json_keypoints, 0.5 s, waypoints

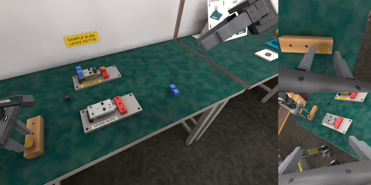R 386 -179 1152, 6 74 -67, 84 -40 -36, 110. L 320 323 902, 0 -1 -100, -98 -18 0, 44. Base. Camera 119 -8 1286, 68 -7 -73, -10 -100 0
{"right": {"points": [379.4, -267.6, 1232.6, 331.5, -153.1, 1175.9, 441.2, -204.5, 1128.6]}, "left": {"points": [320.0, 324.2, 1022.0, 289.0, 317.3, 902.0, 351.5, 328.8, 902.1]}, "base": [0.0, 0.0, 0.000]}

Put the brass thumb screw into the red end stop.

{"right": {"points": [379.6, -267.7, 1232.5, 331.8, -153.2, 1175.8, 441.4, -204.6, 1128.5]}, "left": {"points": [321.4, 326.2, 988.6, 289.8, 320.0, 868.7, 352.2, 332.5, 868.5]}, "base": [-0.2, 0.0, 0.000]}
